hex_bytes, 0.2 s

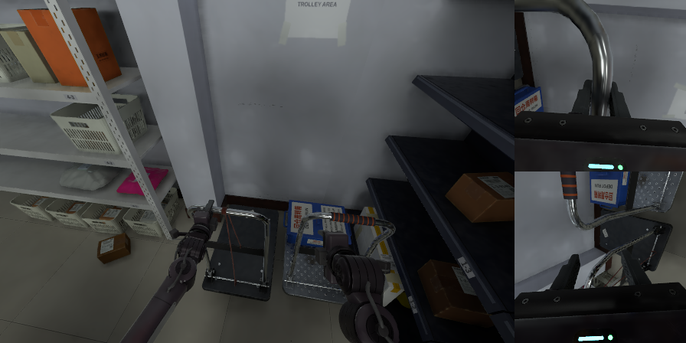R 189 544 313, 0 71 70, 0 70 -71, 60. L -178 618 521, 8 17 98, 2 -98 17, 23. Base. Head 0 40. Camera 1416, 0 65 76, 100 0 0

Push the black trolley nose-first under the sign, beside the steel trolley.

80080080080080080074F7FD82A8D77F97B87FDFFF800800800800800
